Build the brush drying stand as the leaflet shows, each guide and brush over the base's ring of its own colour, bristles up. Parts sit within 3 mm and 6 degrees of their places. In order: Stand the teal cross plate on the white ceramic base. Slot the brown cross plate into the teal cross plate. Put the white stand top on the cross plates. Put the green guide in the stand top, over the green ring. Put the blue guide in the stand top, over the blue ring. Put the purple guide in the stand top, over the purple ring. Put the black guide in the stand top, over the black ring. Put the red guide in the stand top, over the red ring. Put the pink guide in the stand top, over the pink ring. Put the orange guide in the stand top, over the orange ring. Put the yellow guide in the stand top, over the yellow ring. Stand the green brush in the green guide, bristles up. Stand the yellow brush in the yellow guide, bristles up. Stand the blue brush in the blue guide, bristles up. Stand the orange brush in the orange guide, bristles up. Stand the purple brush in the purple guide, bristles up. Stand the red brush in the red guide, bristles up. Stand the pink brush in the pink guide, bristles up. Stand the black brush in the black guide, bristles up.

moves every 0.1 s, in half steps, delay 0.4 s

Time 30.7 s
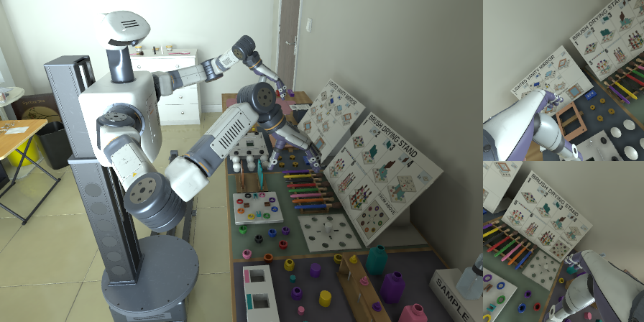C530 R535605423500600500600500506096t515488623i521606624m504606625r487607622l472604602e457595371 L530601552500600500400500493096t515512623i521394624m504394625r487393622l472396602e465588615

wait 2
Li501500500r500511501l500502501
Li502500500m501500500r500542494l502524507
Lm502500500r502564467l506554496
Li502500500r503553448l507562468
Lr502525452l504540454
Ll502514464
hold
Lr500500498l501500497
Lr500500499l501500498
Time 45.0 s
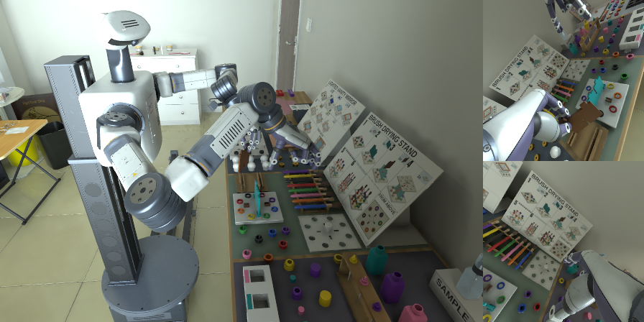C530 R535605424500600500600500506096t515488623i524605624m506606625r490540566l478539560e457595371 L507624486500600501415499552000t515462624i523447626m506448626r490458556l478458551e485585582

L523486450498540498500
L520490455498540500500
L518494459500540500500
L517500463500540498500
L517508461500540498500
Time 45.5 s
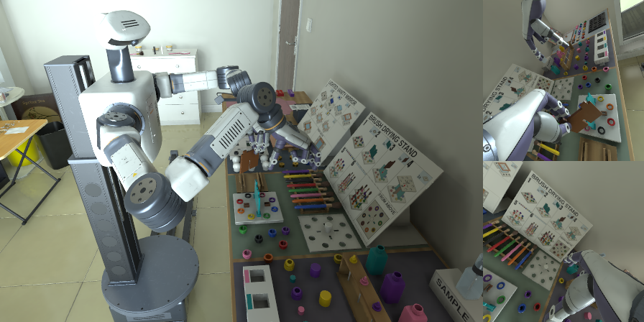C530 R535605423500600500600500506096t515488623i524605624m506606625r490540566l478539560e457595371 L514619472500600501439499579000t515462624i523447626m506448626r490457556l478458551e488585572

L515518465500540500500
L512530472500538500500
L508536483498530500500e500524474
L503536493498518500500e500520488
L502528500500508498500
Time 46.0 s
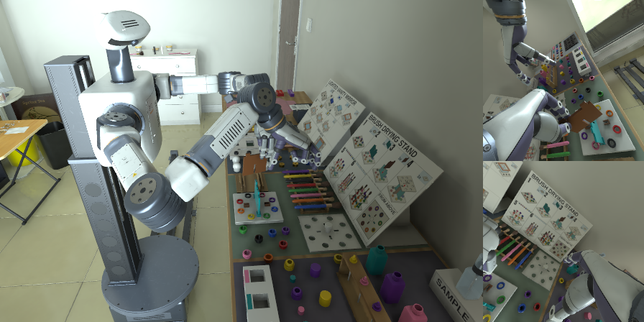C530 R535605423500600500600500506096t515488623i524605624m506606625r490540566l478539560e457595371 L519618461500600500471500596000t515462624i523447626m506448626r490457556l478458551e490589561

hold
hold
L500500500500500500500
hold
hold
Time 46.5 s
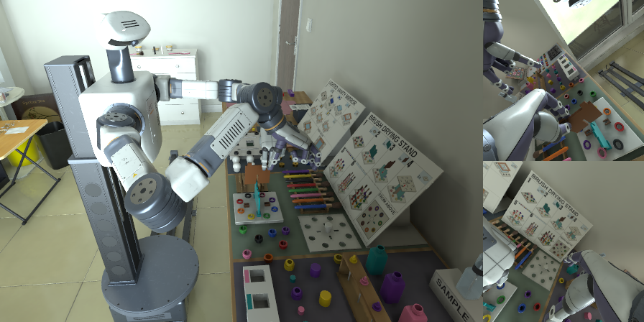C530 R535605423500600500600500506096t515488623i524605624m506606625r490540566l478539560e457595371 L521626457500600500493500600000t515462624i523447626m506448626r490457556l478458551e490595554

L498506500496506499500
L498512500491510495500
L500516500489508495500
L500516500493506497500
L498520500
L498528498
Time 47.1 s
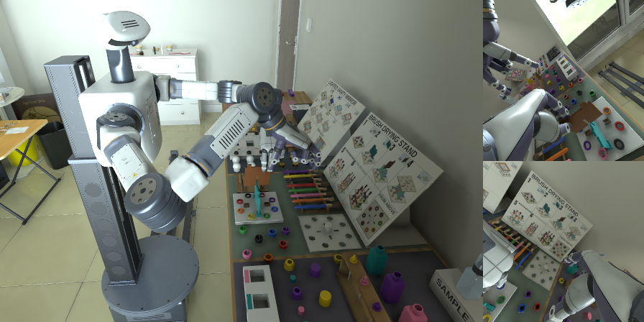C530 R535605423500600500600500506096t515488623i524605624m506606625r490540566l478539560e457595371 L520628457501600498496502600000t515462624i523447626m506448626r490457556l478458551e489596555

L500538500
L500542500
L500536502
L500528500
L500514500t500485495i498509496
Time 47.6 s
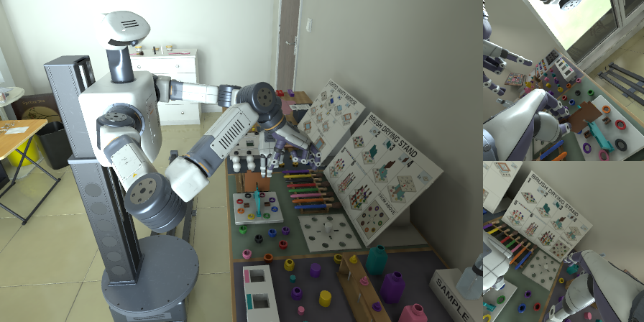C530 R535605423500600500600500506096t515488623i524605624m506606625r490540566l478539560e457595371 L520633456503600494500506600000t515462624i523447626m506448626r490457556l478458551e489601557

hold
hold
hold
L500500500
L500500500502500502500
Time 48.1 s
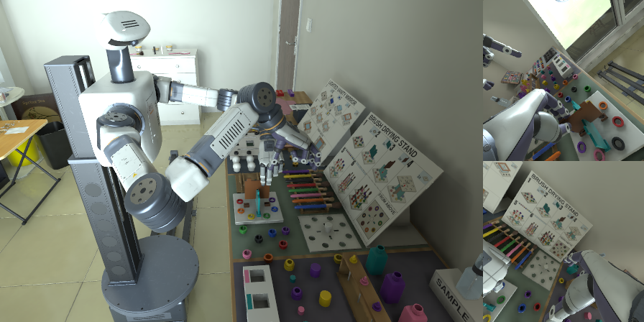C530 R535605423500600500600500506096t515488623i524605624m506606625r490540566l478539560e457595371 L520641456503600494500506600000t515462624i523447626m506448626r490457556l478458551e488606557

L500502498508500501500
L500508498510500501500
L499518496
L500526498
L500526500e498506502
L500516502
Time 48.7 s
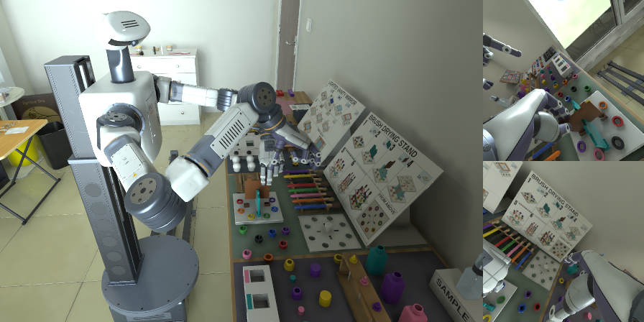C530 R535605424500600500600500506096t515488623i524605624m506606625r490540566l478539560e457595371 L521641457502600496500504600000t515462624i523447626m506448626r490457556l478458551e488605556

L500506500
hold
hold
hold
L500492500
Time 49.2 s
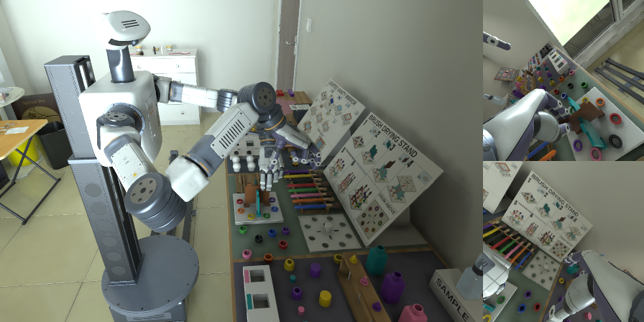C530 R535605424500600500600500506096t515488623i524605624m506606625r490540566l478539560e457595371 L521646456502600499500501600000t515463624i523447626m506448626r490457556l478458551e488605555

L500486500
L500484500
L500486500
L500490500
hold
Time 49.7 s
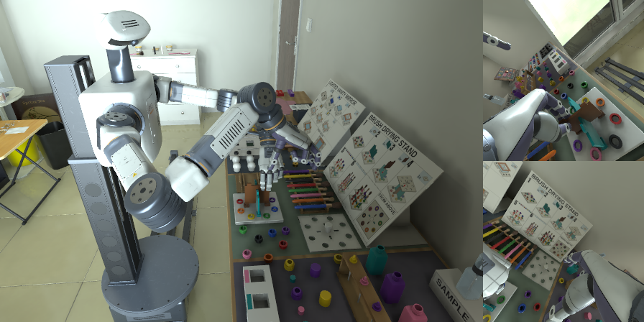C530 R535605423500600500600500506096t515488623i524605624m506606625r490540566l478539560e457595371 L520645456502600499500501600000t515463624i523447626m506448626r490457556l478458551e488605555

hold
hold
L498502502498500498500
L498502502497498496500
L500506502497498496500
L500510500
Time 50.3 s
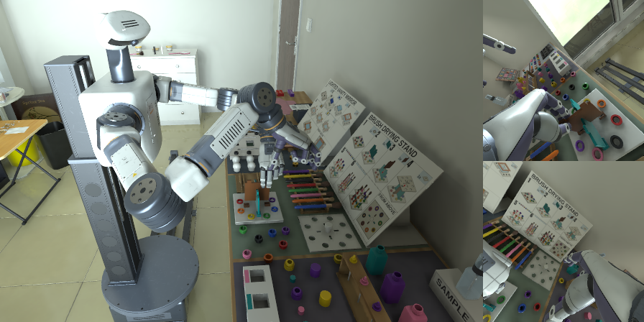C530 R535605423500600500600500506096t515488623i524605624m506606625r490540566l478539560e457595371 L520643456502600499500501600000t515463624i523447626m506448626r490457556l478458551e489604555

L500514500
L502512500
hold
hold
hold
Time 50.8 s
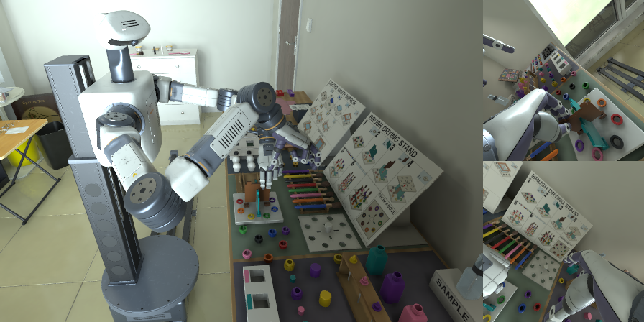C530 R535605423500600500600500506096t515488623i524605624m506606625r490540566l478539560e457595371 L520644456505600497499503600000t515463624i523447626m506448626r490457556l478458551e488605556

L498504498
L498510498
L498514498500500498500
L498512500
L498510500
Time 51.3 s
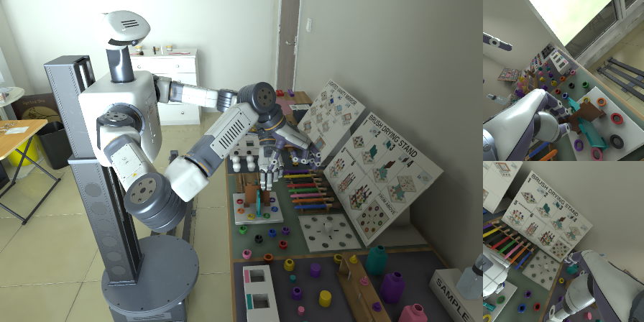C530 R535605423500600500600500506096t515488623i524605624m506606625r490540566l478539560e457595371 L521645456505600497499503600000t515463624i523447626m506448626r490457556l478458551e488606556

hold
L496506499500500502500
L496504499i499507497m500509495
hold
L496502499
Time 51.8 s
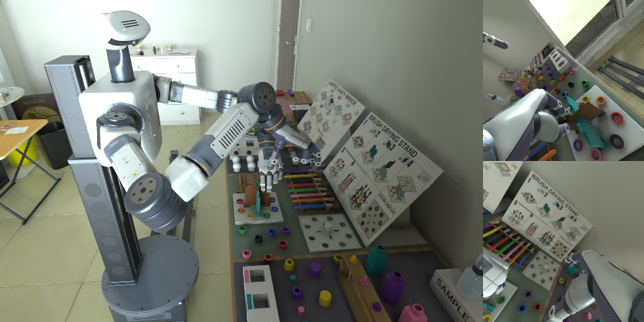C530 R535605424500600500600500506096t515488623i524605624m506606625r490540566l478539560e457595371 L521648456506600497499503600000t514463624i523447625m506448626r490457556l478458551e488607556

L496496499
L496490499m498508496
L496486499
L498488500
hold
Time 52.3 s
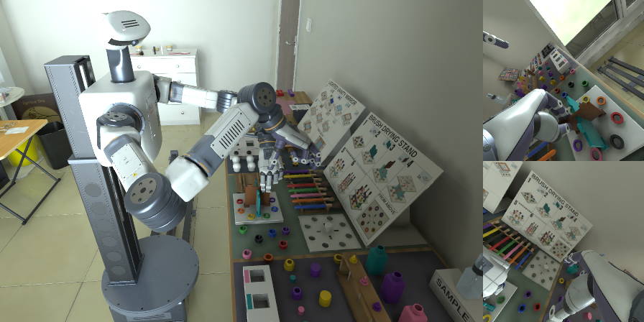C530 R535605424500600500600500506096t515488623i524605624m506606625r490540566l478539560e457595371 L521647456505600497498503600000t514463625i524448625m508448626r490457556l478458551e488607556

hold
hold
L504502499502498500500
L504504499502498502500
L502508500
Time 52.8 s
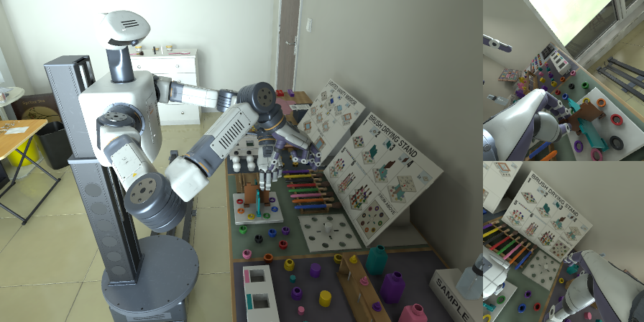C530 R535605423500600500600500506096t515488623i524605624m506606625r490540566l478539560e457595371 L520645456505600497499503600000t515463625i524447625m506448626r490457556l478458551e488606556

L500510500
L500512500
L500510500
L500508500
hold
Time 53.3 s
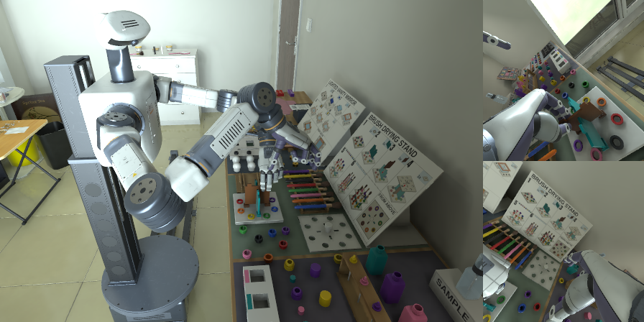C530 R535605423500600500600500506096t515488623i524605624m506606625r490540566l478539560e457595371 L521646456504600498498502600000t515463625i524447625m506448626r490457556l478458551e488606555

hold
hold
L500500500t501492498i499504499m500504498
R502502500t500505501i500493501m500494500 L500502500t500499500i500501500m500501500
R512518500t500512501i500485501m500488500 Lt500502500i500498500m500498500
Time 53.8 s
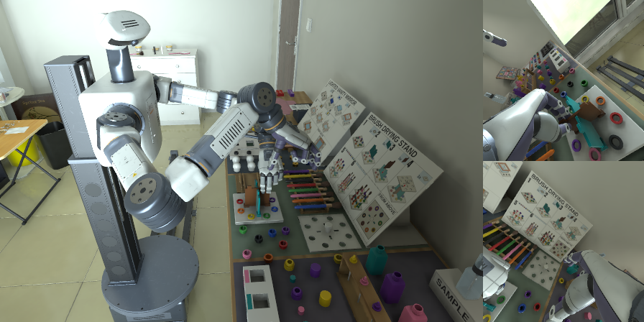C530 R535605423500600500600500506096t515488623i524605624m506606625r490540566l478539560e457595371 L521648456504600498498502600000t515463625i524447625m506448626r490457556l478458551e488608555

R527538502t500512501i500486501m500488500 Lt500504500i500495500m500496500
R543558504t500513500i500489500m500488500 L500498500t500510499i501489500m500487500r500501502l500501501
R555572504t500512500i500489500m500488500 L500494500t500510499i500489499m500487499r500503503l501502505
R559580506t500513500i500489500m500488500 L500474500t500505499i500493499m500492499r500502506l500501503
R559582506t500513500i500489500m500488500 L501456506500498500500t499500500i499497500r500501504l501502506
R559582506t500512500i500488500m500488500 L499454536500494502500t500498501r500500503e503472538
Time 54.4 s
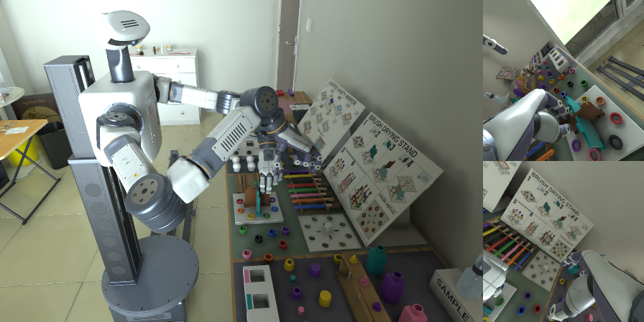C530 R538609424500600500600500506081t515498624i524592626m506596625r490540566l478539560e458596371 L521648456504600498498502600005t515465625i524445626m507446626r490457556l478458551e488608555

R559582504t500510500i500495500m500489500 L498464571498490502500r500500502e499480575
R559582506t500502500i500494500m500495500 L498470597499486504500t500499500i500501500r500500502l500500502
R557582506t500502500m500496500 L497472607499484506500r500500502
R549576505 L497474607499484506500r500500502
R541568502t501512498i499494498m500493498r500500498l501500498 L496478610499484506500r500500502
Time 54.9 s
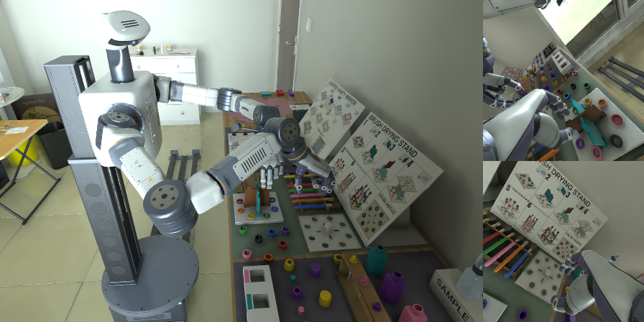C530 R553629425500600500600500506046t515516624i524576626m506578625r490540566l478539560e463604376 L521641459504600498496502600022t515472624i524435625m507435625r490460562l479461557e488604558

R527552502t500503499i500498499m500498499r500500499l501500500 L496480610499484506500r500500502e464492598
R514538502t500501500i500501500m500501500 L498482609499484506500e459492593
R506520501t499496501r500500501l500500501 L498484609499484506500e454494587
L496488610499484506500e449500582
L496488612499484506500e445498579
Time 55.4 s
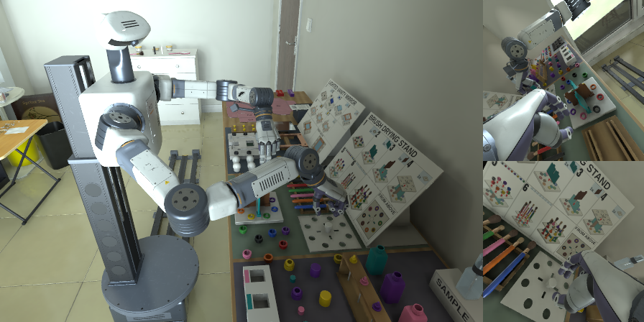C530 R566650426499600500600500506032t515522624i523570625m506570625r490540566l479539560e470611384 L520634486500600497482503598021t515471624i524435625m507435625r490460565l478461559e484602584

L496488612499486506500e440496575
L498488611499486506500e439492569
L498488611499484506500
L498488609499484504500
L496488610499484506500
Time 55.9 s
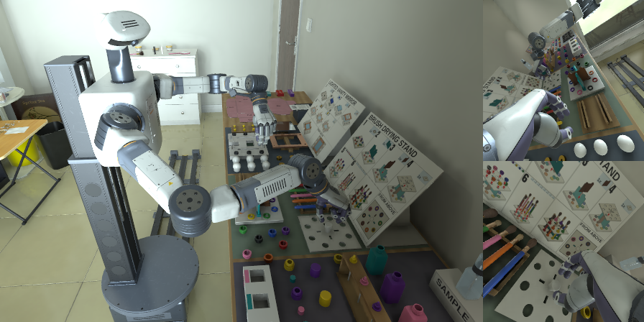C530 R568655426500600500600500506033t515523624i523570625m506571625r490540566l479539560e471613386 L519630515496600495467504594021t515471624i524435625m507435625r490460566l478461559e471601607

L496488614499484506500
L498488613499484506500
L498490611499484506500e439484537
L498488611499484506500
L496488612499484504500
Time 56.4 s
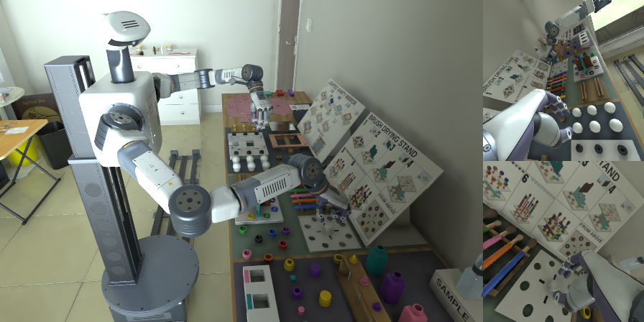C530 R568655426500600500600500506033t515523624i523570625m506571625r490540566l479539560e471613386 L517627544492599492454503589021t515471624i524435625m507435625r490460566l478461559e454600624

L496488612499484504500
L498488611499484506500
L498488609499484506500
L497490606499484506500
L496490598499486504500
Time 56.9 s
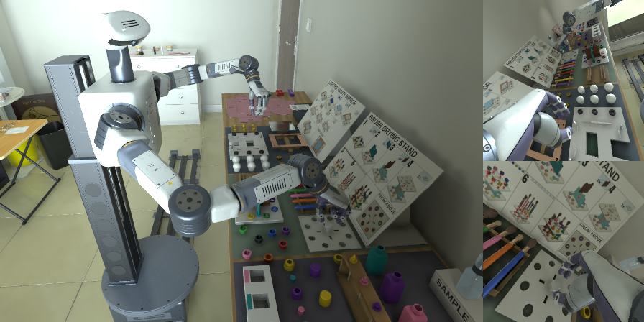C530 R568655426500600500600500506033t515523624i523570625m506571625r490540566l479539560e471613386 L517624573489599489442503581021t515471624i524435625m507435625r490460566l478461559e438597633

L497492575501490504500
L499494551500494502500
L501498524
hold
L500500500
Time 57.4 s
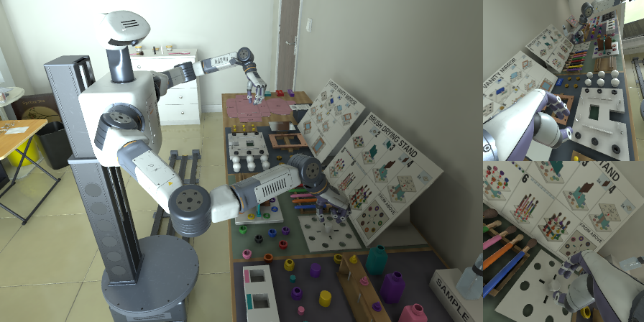C530 R568655426500600500600500506033t515523624i523570625m506571625r490540566l479539560e471613386 L516621601486598485431501572021t515471624i524435625m507435625r490460566l478461559e430595636

hold
hold
R500514500
R502528500t500506500i500495500m500496500
R502532500
R500524500i500495500m500495500
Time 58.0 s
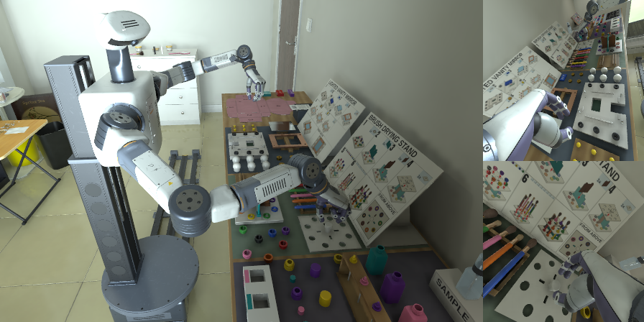C530 R568655426500600500600500506033t515523624i523570625m506571625r490540566l479539560e471613386 L515620608486598485429500570021t515471624i524435625m507435625r490460566l478461559e429595637

R498516498t500505500i500495500m500495500
R500508498t500504500i500495500m500496500
Rt500504500i500495500m500495500
Rt500498500i500499500m500495500
R500502500t500501500i500499500m501500500
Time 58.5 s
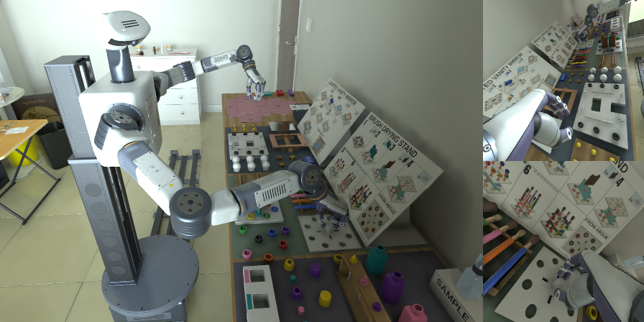C530 R569661426500600500600500506023t515528624i523565625m506566625r490540566l479539560e470615386 L515620608486598485429500570021t515471624i524435625m507435625r490460566l478461559e429595637

Rt500506498i500497499m500499499r500500499l500500499
Rt501512497i499495498m500498498r500500497l501500497
R500488500t501509498i499496499m500498499
R500466500m500497499r500500497
R498436502t501508498i499495499r500500497l501500497
R493412505
R481402511t501509497m500496498r500500497
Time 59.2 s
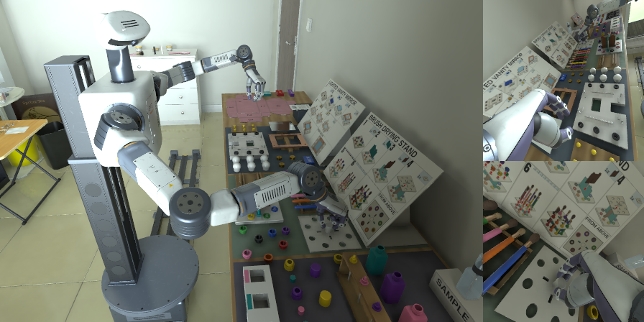C530 R568661426500600500600500506017t515530624i524562625m506562625r490540565l479539559e470615386 L515620608486598485429500570021t515471624i524435625m507435625r490460566l478461559e429595637

R464404519t501510497i499494498m500495498r500501497l500500498
R444422530l500500498
R425444541r500501497l500501498
R414468547l500501498
R406484552
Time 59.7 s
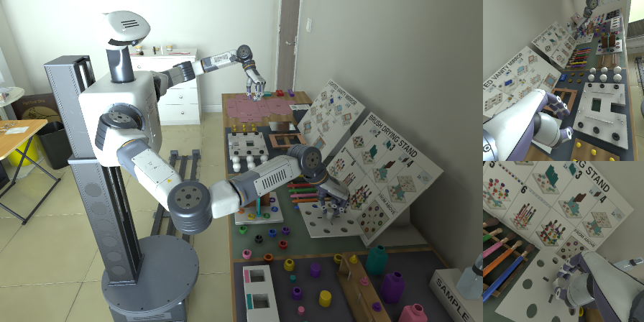C530 R567645427500600500600500506017t515531624i524562626m506563625r490540561l479539555e471609385 L515620608486598485429500570021t515471624i524435625m507435625r490460566l478461559e429595637

R406496552r500501499l500501499
R406500552
R405500554
R405502554r499501499l500501499
R412506549
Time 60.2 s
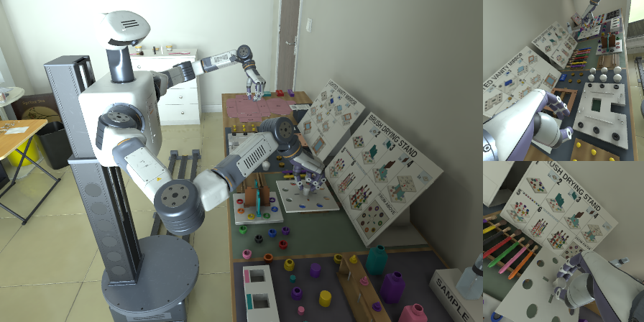C530 R547631438501600500600499506016t515531624i523562626m506562625r490541557l479540552e466605379 L515620608486598485429500570021t515471624i524435625m507435625r490460566l478461559e429595637

R423510543
R440514533500498502500
R461518524
R478516513
hold
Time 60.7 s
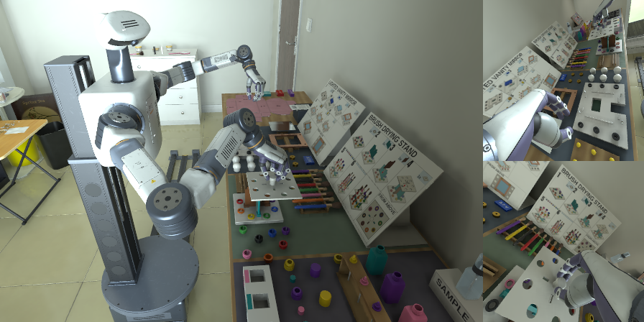C530 R523632451501600500600499506016t515531624i523562626m506562625r490542556l478542551e463606377 L515620608486598485429500570021t515471624i524435625m507435625r490460566l478461559e429595637

R498502500
R500500500
hold
hold
R498502500500502498500
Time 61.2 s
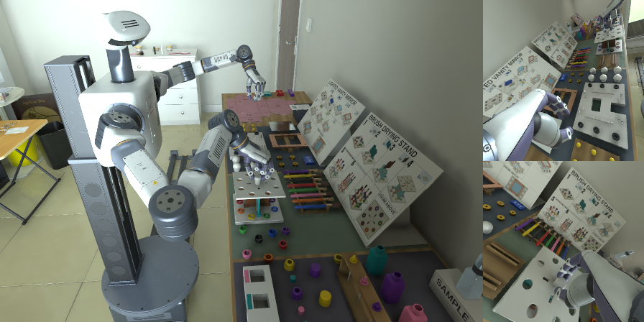C530 R514635456500600500600500507016t515531624i523562626m506562625r490542556l478542551e463607377 L515620608486598485429500570021t515471624i524435625m507435625r490460566l478461559e429595637

R498506500501504496500
R498510500501504496500
R500510500
R500512500
R500512502
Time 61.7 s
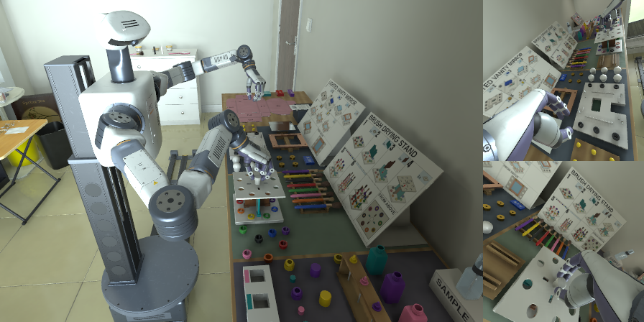C530 R514636456500600500600500507016t515531624i523562626m506562625r490542556l478542551e463608377 L515620608486598485429500570021t515471624i524435625m507435625r490460566l478461559e429595637

hold
hold
hold
Lt500501501i500498501m499501500
Lt500510502i499488503m499507496
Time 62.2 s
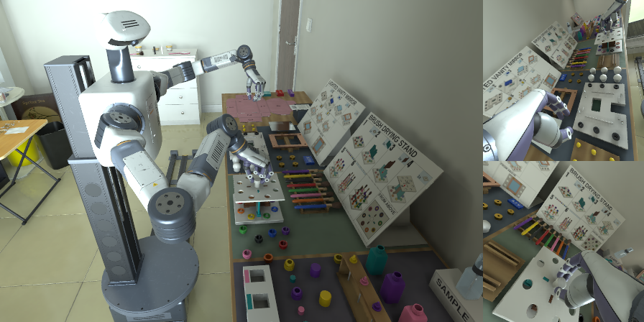C530 R514639456502600501600498505016t515531624i523562626m506562625r490542556l478542551e462609377 L515620608486598485429500570021t515471624i524435625m507435625r490460566l478461559e429595637

Lt500524502i496474502m498521476
Lt500535499i493466498m500522458
Lt501532497i494471496m500513460
Li498483496m500500476
Li497493498m501500491
